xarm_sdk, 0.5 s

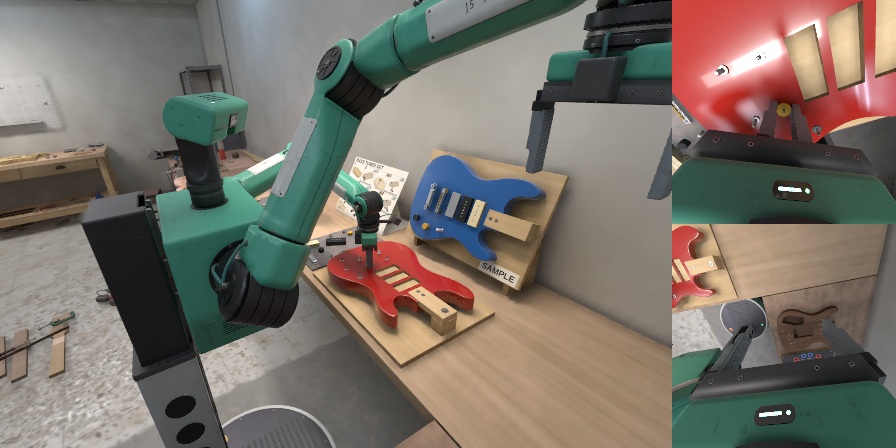R 387 -569 543, 0 0 -100, 0 -100 0, 110. L 505 38 84, 0 0 -100, -53 -85 0, 20. Base. Camera -19 -737 655, 42 81 -41, 87 -49 -6
right.set_servo_cartesian([386.7, -569.0, 542.6, -179.9, 0.1, 0.0])
right.set_gripper_position(850)
left.set_servo_cartesian([504.6, 37.6, 84.4, 179.9, 0.0, -32.3])
left.set_gripper_position(156)
base.move(0.0, 0.0, 0.0)

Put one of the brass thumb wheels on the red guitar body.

right.set_servo_cartesian([386.9, -568.9, 542.6, -180.0, 0.1, 0.0])
left.set_servo_cartesian([504.6, 37.5, 83.6, 180.1, 0.0, -54.8])
left.set_gripper_position(3)
base.move(-0.1, 0.0, 0.0)
